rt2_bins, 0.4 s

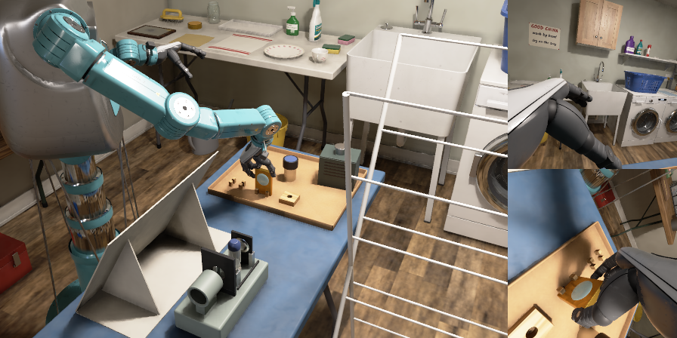R 536 -163 77, 46 2 -89, -67 66 -34, 36, tips 15 12 124, 15 83 125, 6 43 72. L 409 167 331, 77 -34 -54, -55 -78 -30, 96, tips 15 12 123, 21 -106 124, 4 -106 125. Base. Camera 123 -1422 909, 25 82 -52, 96 -29 0

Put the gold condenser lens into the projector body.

0 128 128 145 128 128 128 205 128 131 128 128 125 128 128 128 126 128 128 128 128 128 128 0 128 128 128 128 128 128 128 128 128 128 128 128
